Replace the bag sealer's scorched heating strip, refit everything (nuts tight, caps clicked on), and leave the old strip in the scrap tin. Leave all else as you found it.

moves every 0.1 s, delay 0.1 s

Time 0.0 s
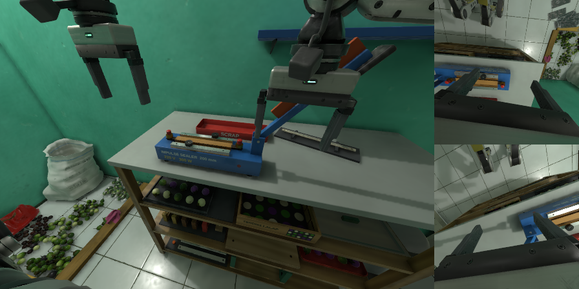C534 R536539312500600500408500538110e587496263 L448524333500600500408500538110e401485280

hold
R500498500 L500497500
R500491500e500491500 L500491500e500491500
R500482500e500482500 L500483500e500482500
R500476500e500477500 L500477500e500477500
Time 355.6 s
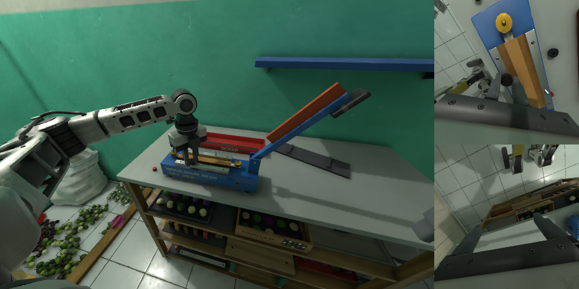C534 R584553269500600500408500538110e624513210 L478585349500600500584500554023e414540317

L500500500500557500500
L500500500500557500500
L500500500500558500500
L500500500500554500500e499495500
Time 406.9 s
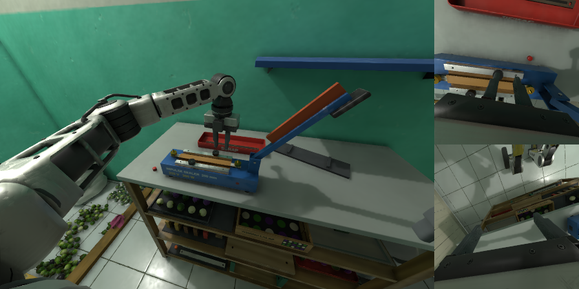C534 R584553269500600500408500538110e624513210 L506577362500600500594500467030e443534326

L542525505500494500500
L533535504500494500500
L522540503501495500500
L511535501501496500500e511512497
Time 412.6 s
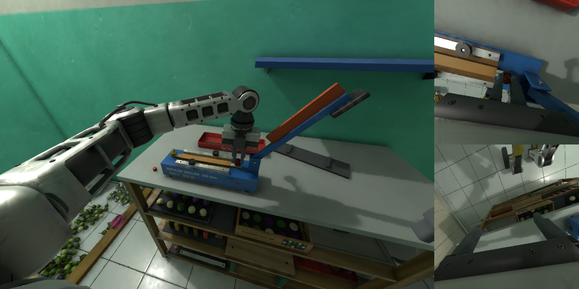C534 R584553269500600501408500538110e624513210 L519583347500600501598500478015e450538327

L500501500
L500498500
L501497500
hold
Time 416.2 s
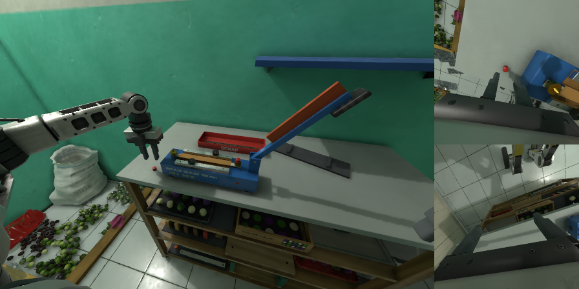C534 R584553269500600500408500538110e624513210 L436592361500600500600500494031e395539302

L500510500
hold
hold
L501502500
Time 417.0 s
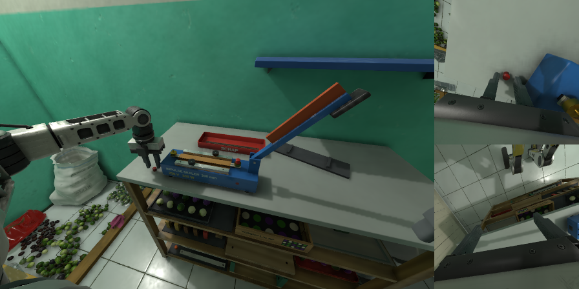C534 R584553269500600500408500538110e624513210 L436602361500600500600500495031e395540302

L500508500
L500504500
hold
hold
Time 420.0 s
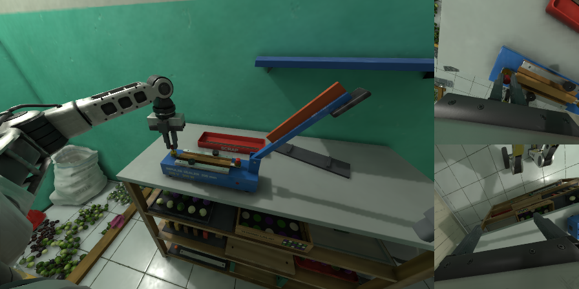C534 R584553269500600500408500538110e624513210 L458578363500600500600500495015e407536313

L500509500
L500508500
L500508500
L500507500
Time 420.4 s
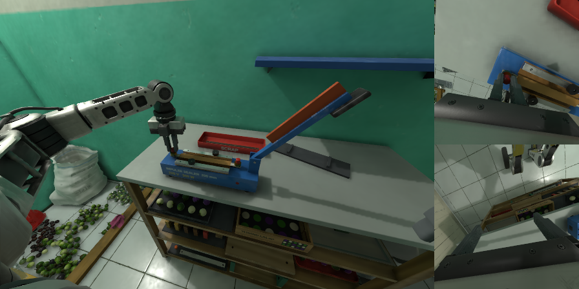C534 R584553269500600500408500538110e624513210 L458582363501600500600499495015e407537313

L500508500
L500510500
L500512500
L500513500
hold
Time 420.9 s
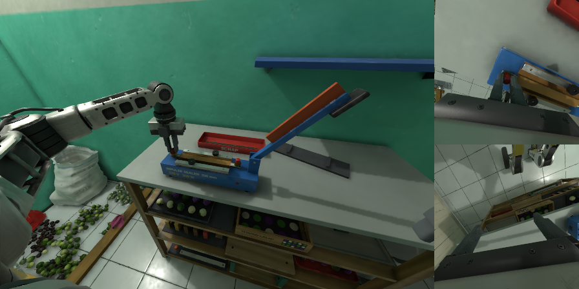C534 R584553269500600501408500538110e623513210 L458582363501600501600499495015e406538313

hold
L500509500
L500505500
L500501500
L500498500500501500500
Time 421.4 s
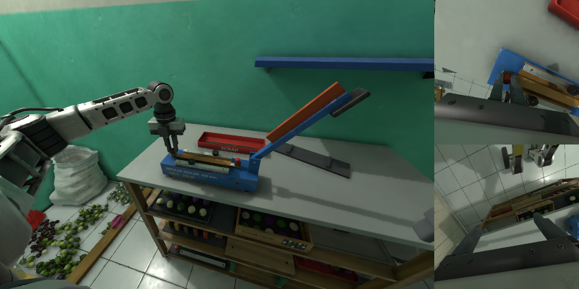C534 R584553269500600500408500538110e623513210 L458582363501600500600499495015e407538313

L501497500
hold
hold
L500500500
hold
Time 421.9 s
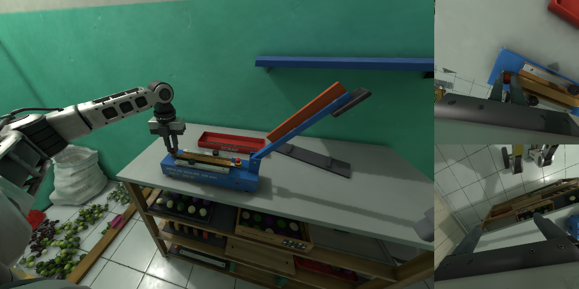C534 R584553269500600500408500538110e624513209 L458582363500600500600500494015e407537313

hold
hold
L500500500500500500513
hold
hold
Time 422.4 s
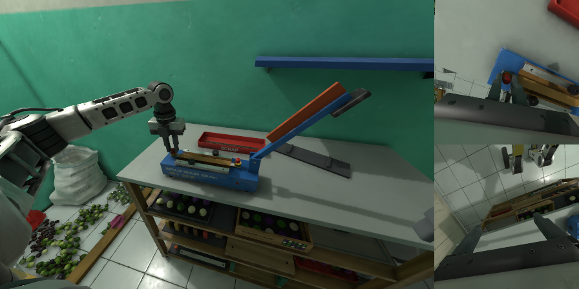C534 R584553269500600500408500538110e624513210 L458582363501600500600499494028e407538313

hold
L500496499
L500487499
L500479498
L500476493
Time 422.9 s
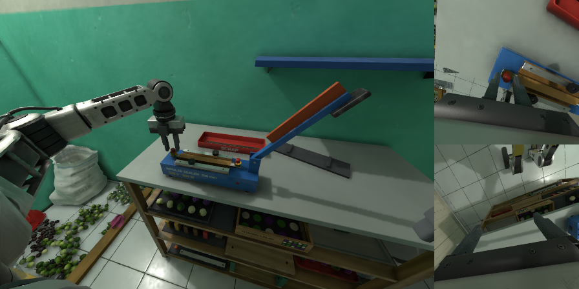C534 R584553269500600500408500538110e624513210 L458580363500600500600500494028e407537313

L499475485500500500517
L498476473
L498480468
L498486473
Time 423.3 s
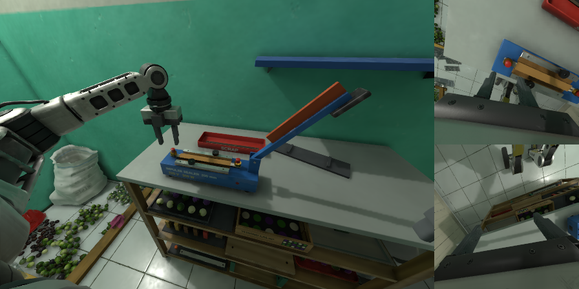C534 R584553269500600500408500538110e624513210 L458569356501600501600499494045e404534311

L498492482
L499497492
L500499498
hold
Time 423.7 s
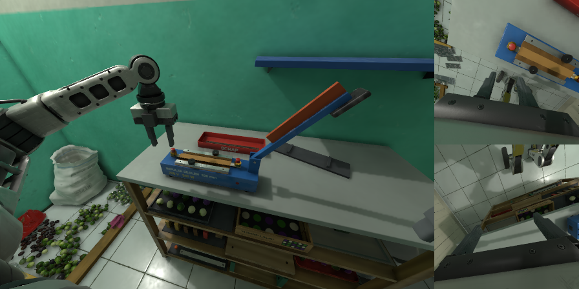C534 R584553269500600500408500538110e624513210 L457565348501600501600500494045e401533308

hold
hold
hold
hold
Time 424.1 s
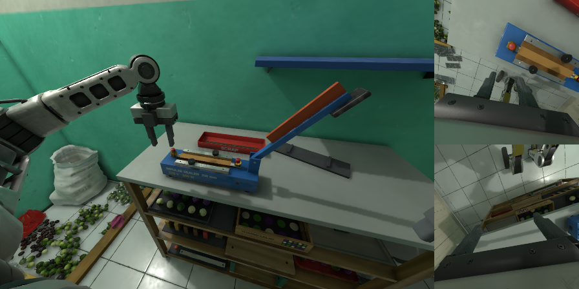C534 R584553269500600500408500538110e624513210 L457565348501600500600499494045e401533308

hold
hold
hold
hold
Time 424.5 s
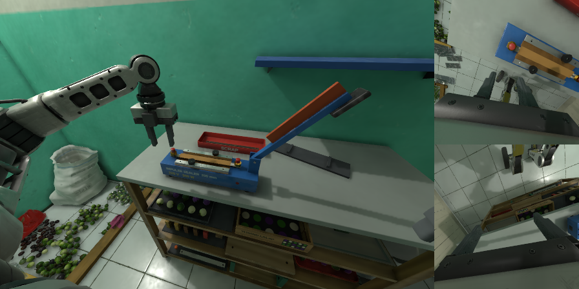C534 R584553269500600500408500538110e624513210 L457565348501600500600499494045e401533308

done
